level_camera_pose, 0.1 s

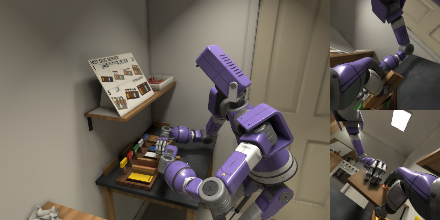R -26 658 1046, -12 61 -78, -9 -79 -60, 68, tips 15 5 124, 21 88 125, 4 89 125, -13 89 121. L 30 654 1015, -2 78 62, -23 60 -76, 11, tips 16 -33 124, 21 -59 126, 3 -57 126, -12 -57 122. Base. Camera 792, -1 34 94, 100 2 0
R493665511488561422491421440068t500500500i500500500m500500500r500500500 L507663504498578562477560424011t500500500i500500500m500500500r500500500 B500500500

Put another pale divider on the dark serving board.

R493664513488561422491421440069 L508663504498578563477560424000t498481493i499510496m501507497r500501500
